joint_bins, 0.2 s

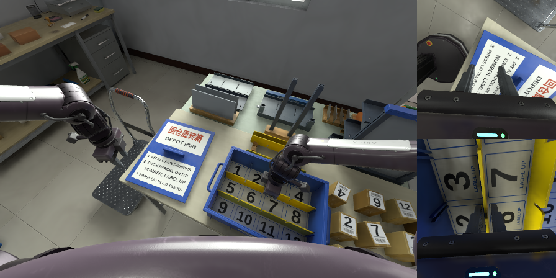R joints 81 55 -120 111 -56 -18 77, 360 -242 833, 0 0 -100, -91 42 0, 16. L joints -53 128 27 111 -53 10 49, 433 324 963, 0 0 -100, 100 0 0, 40. Torso joints 811. Base. Head 0 54. Camera 129 0 1513, 58 0 -81, 0 -100 0

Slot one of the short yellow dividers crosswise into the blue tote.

142 138 136 144 108 134 137 36 128 128 128 128 128 128 128 92 128 128 128 128 128 128
